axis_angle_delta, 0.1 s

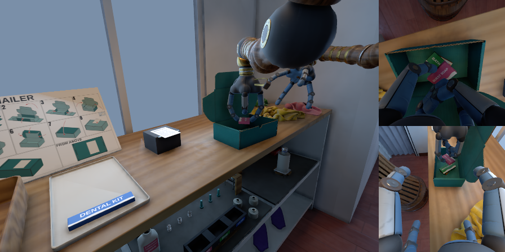R 549 -364 172, 0 74 -67, 71 -47 -52, 195, tips 0 -110 178, 110 0 179, 0 109 179, -109 0 179. L 584 -97 99, 0 1 -100, -60 80 1, 0, tips 0 -34 116, 30 0 180, 0 7 145, -30 1 180. Base. Camera 86 498 305, 81 -50 -30, -54 -84 -6

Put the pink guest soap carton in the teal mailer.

right position: 0.0 0.0 0.0; thumb: 0.0 0.0 0.0; index: 0.0 0.0 0.0; middle: 0.0 0.1 0.0; ring: 0.0 0.0 0.0
left position: 0.1 -0.8 -3.1; rotation: -0.94 -0.33 -0.10 0.7; thumb: 0.0 0.0 0.4; index: -0.9 0.0 -0.3; middle: 0.0 0.5 -0.5; ring: 0.8 0.0 -0.3
base: 0.0 0.0 0.0
